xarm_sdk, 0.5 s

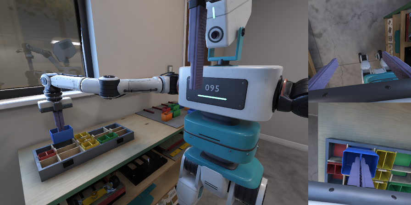R 492 -608 122, 0 0 -100, -100 0 0, 2. L 414 150 413, 0 0 -100, 0 -100 0, 128. Base. Camera 633 196 443, -69 -68 -26, -70 72 -2
right.set_servo_cartesian([491.6, -607.7, 122.1, -179.8, -0.1, -90.2])
right.set_gripper_position(12)
left.set_servo_cartesian([414.4, 150.2, 413.1, 180.0, 0.0, 0.1])
left.set_gripper_position(850)
base.move(0.0, 0.0, 0.0)

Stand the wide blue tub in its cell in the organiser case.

right.set_servo_cartesian([490.0, -607.3, 111.0, -179.8, -0.2, -90.1])
right.set_gripper_position(0)
left.set_servo_cartesian([414.3, 150.2, 413.0, 180.0, 0.0, 0.1])
